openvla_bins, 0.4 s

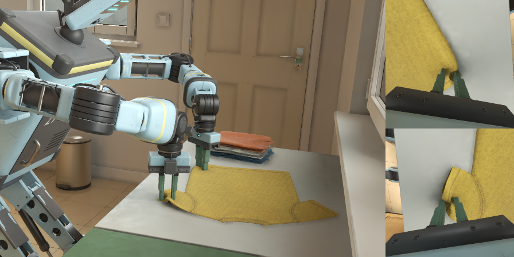R -71 186 1365, -6 97 24, 99 2 17, 22. L 30 124 1643, -7 97 24, -65 -23 73, 20. Base. Camera 524, 6 -97 -24

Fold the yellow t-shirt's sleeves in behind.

132 128 129 128 128 128 27 130 128 125 128 128 127 27 128 128 128
